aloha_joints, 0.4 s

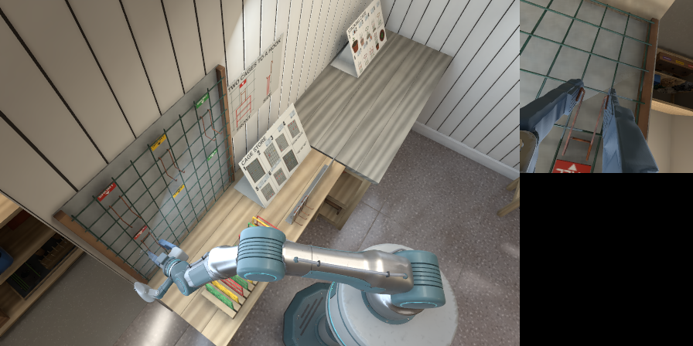R joints -31 67 85 49 -34 -25, 754 307 271, 83 0 -56, 1 100 0, 38. Torso joints 419. Base. Camera 263 392 1467, 27 -42 -87, -82 -57 2
[-0.537, 1.172, 1.484, 0.859, -0.598, -0.437, 0.42, 0.419, 0.000, 0.000, 0.000]

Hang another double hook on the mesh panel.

[-0.528, 1.219, 1.418, 0.881, -0.571, -0.473, 0.31, 0.419, 0.000, 0.000, 0.000]
